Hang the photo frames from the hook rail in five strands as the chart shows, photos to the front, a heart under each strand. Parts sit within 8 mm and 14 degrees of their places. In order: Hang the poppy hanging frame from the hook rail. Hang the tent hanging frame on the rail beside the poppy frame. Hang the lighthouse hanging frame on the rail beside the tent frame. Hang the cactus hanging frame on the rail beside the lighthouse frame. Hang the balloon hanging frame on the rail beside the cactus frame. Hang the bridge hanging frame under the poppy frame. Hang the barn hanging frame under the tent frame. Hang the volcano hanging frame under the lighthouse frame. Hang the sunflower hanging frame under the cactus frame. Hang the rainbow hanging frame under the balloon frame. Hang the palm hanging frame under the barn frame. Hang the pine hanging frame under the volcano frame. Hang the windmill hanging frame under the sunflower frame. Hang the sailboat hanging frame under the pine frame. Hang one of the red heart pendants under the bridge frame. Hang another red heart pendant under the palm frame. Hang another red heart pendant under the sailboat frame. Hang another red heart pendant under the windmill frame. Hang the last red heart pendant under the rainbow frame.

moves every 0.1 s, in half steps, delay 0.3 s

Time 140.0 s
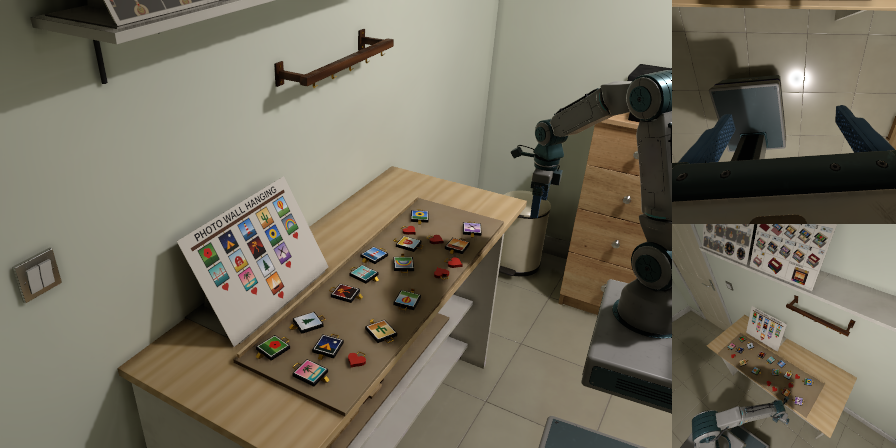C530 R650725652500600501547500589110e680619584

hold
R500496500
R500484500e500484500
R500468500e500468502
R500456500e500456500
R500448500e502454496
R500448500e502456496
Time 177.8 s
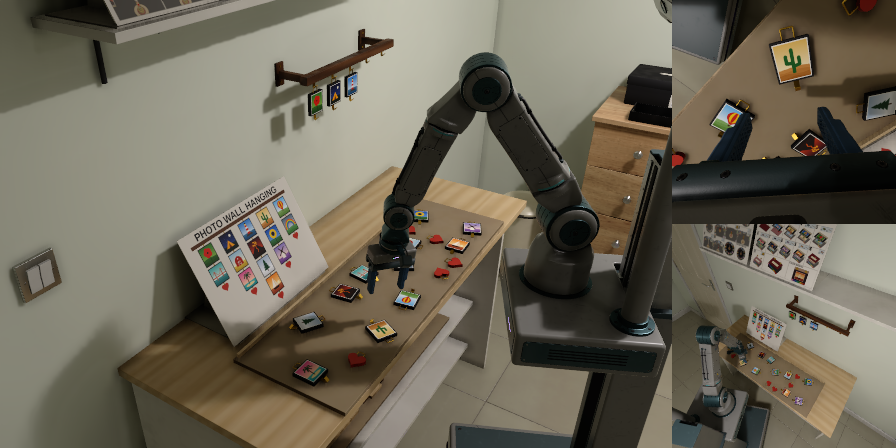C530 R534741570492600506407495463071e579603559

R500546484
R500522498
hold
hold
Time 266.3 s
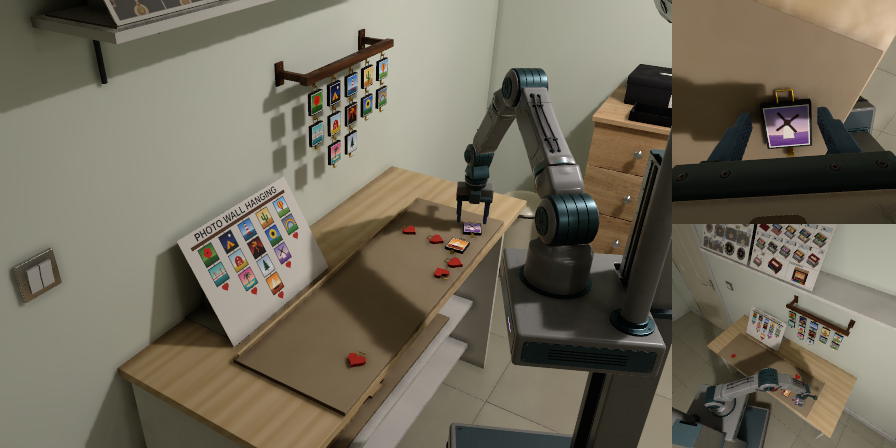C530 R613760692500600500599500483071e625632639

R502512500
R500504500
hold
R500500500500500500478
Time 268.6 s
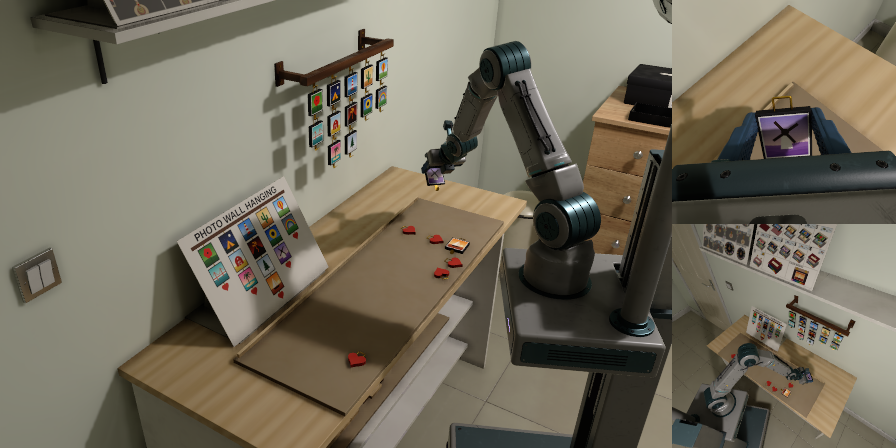C530 R578718709475566571596505529057e604611614

R387428537537442525500
R403438537528460517500
R429452532516480508500
R459470525506494504500
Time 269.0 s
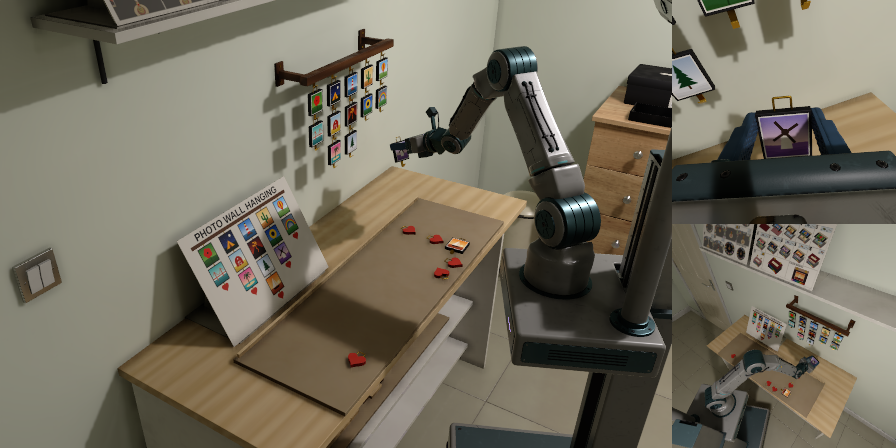C530 R551700718432532566571506571057e611616624

R484486516
hold
hold
hold
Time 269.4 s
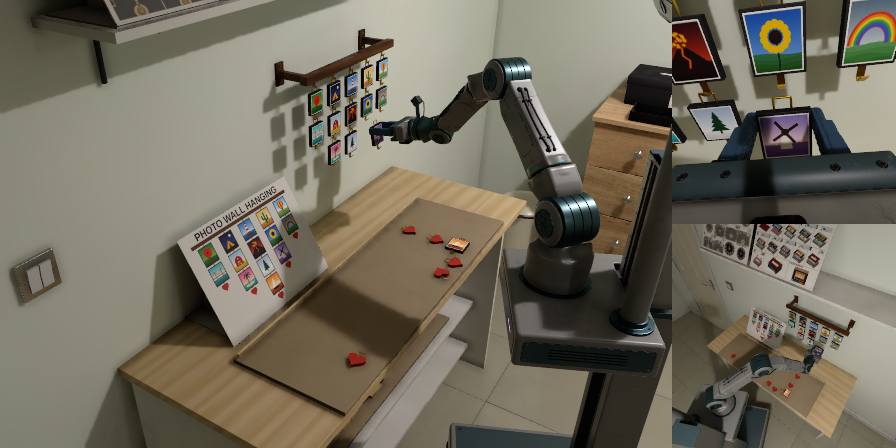C530 R535690724418518555556501583057e610623629

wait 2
R492498504
R484494506
R480494507
R482498510
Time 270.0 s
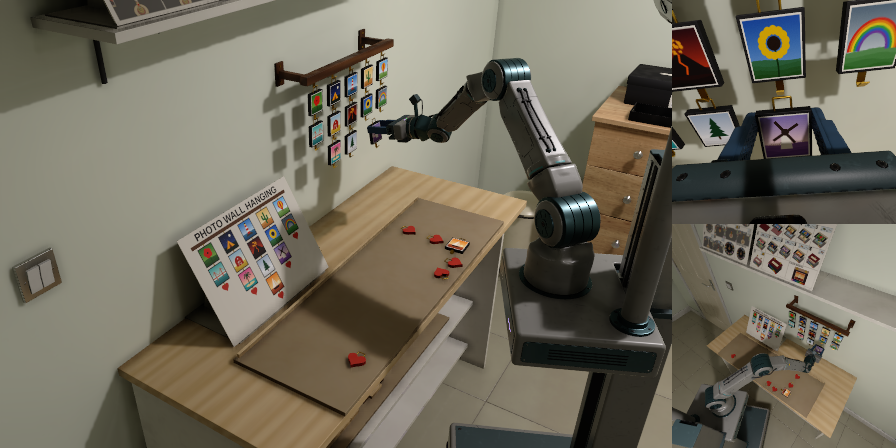C530 R535690725419518555556501583057e609624630

R488504510502500500500
R492506508504500504500
R492508504506500510500
R494510504508500514500
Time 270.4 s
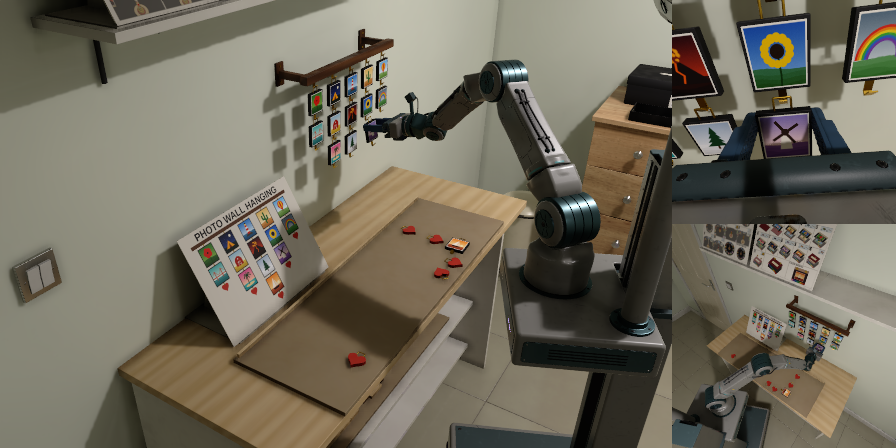C530 R531689726419518555556501583057e608625630

R494508506510500514500
R496506504510500512500
R498502502506500508500
R500500500
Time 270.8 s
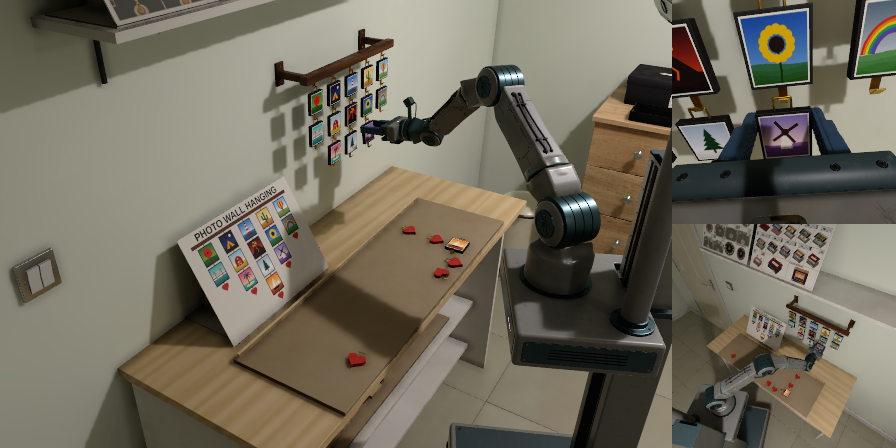C530 R529691728418511555556501583057e607629633

hold
hold
hold
R500500500500500500514
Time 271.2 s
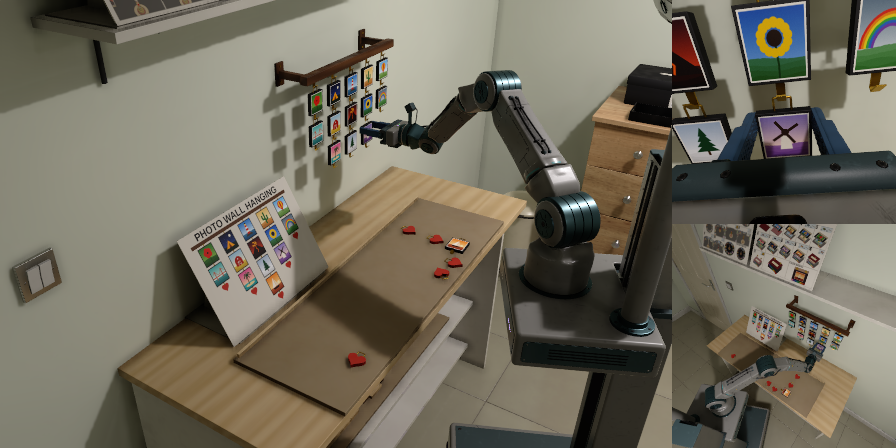C530 R529691728417504556556501583057e606633635

hold
hold
hold
R502500498
R512500490
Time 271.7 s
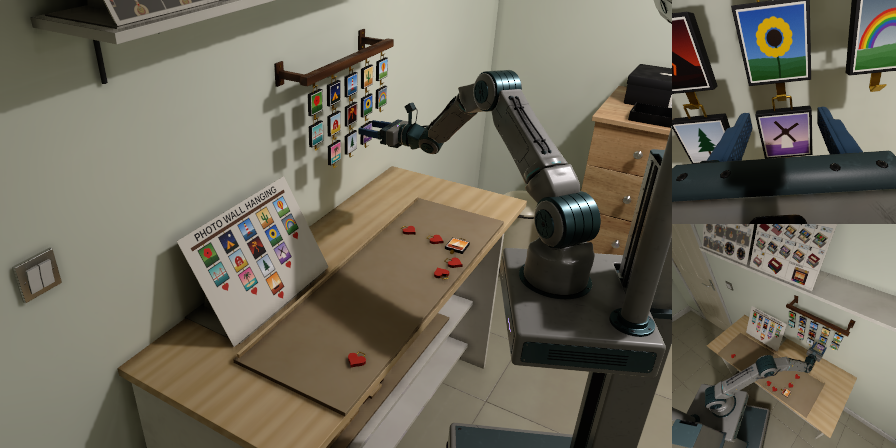C530 R529691728417504556556501583071e606633635

R529500481
R555508461496502500500
R577520444488506498500
R590536434468518491500
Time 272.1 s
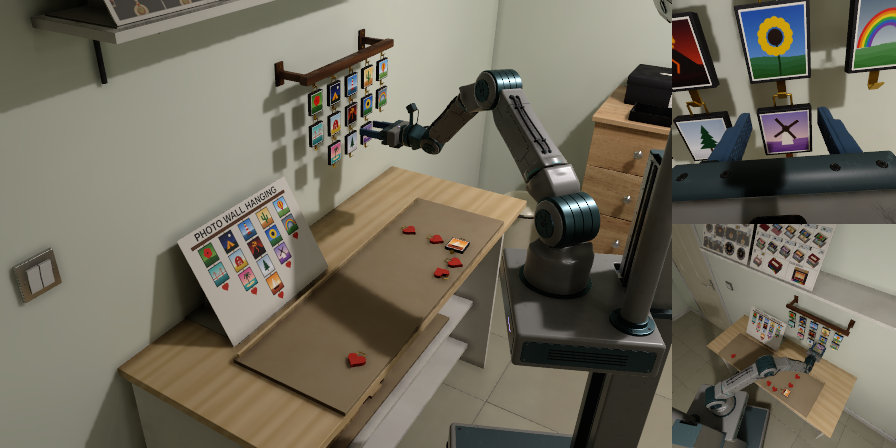C530 R530691727417504556556501583071e607632635

R594552430446530487500
R592564428434540484500
R592570428428548482500
R592578424428552480500
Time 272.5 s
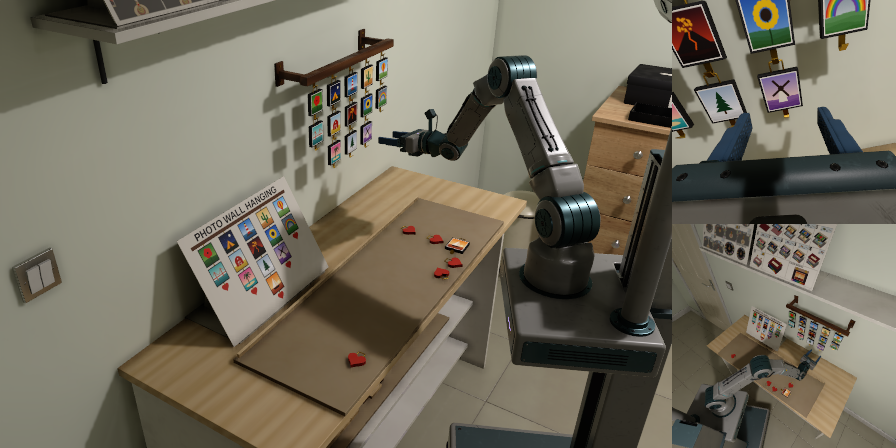C530 R547697715423516562563512576071e612622629

R594584420428552480500
R592588416426550480500
R590590416426550480500
R584590416426550480500
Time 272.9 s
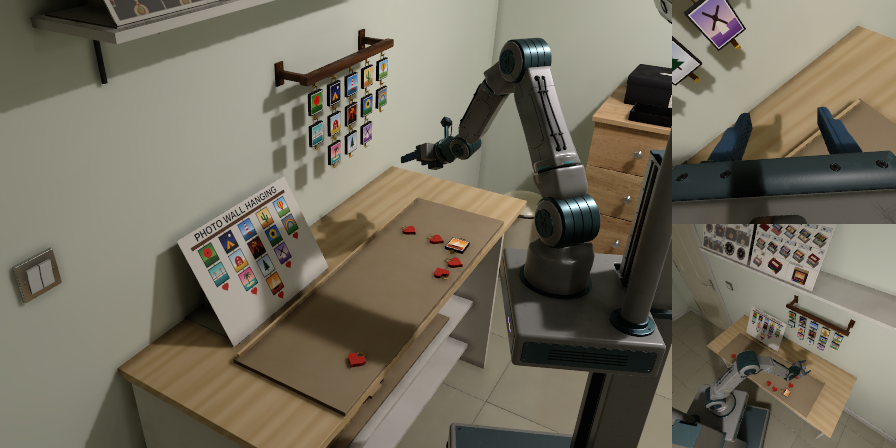C530 R566712700450557565587532538071e615608616

R580592418426550480500
R574592422428552480500
R566594428434550480500
R552594441452536483500
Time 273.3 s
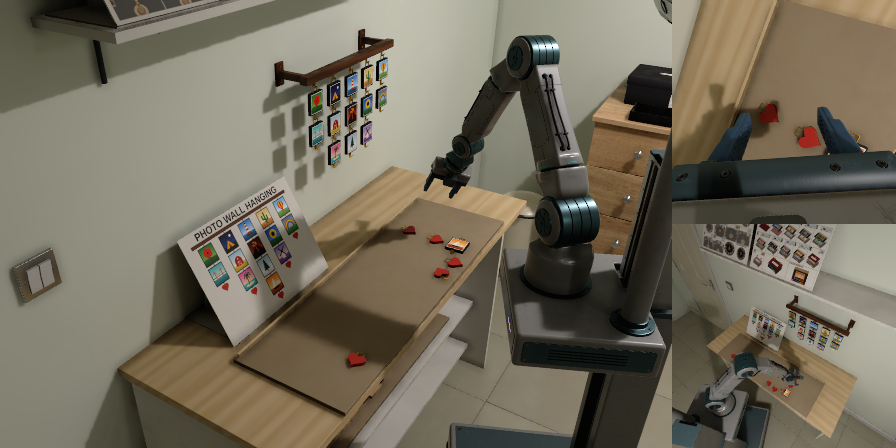C530 R585731683480590539596527488071e619606614

R537592459472522489500
R521572477488512494500
R508548490
R500522498
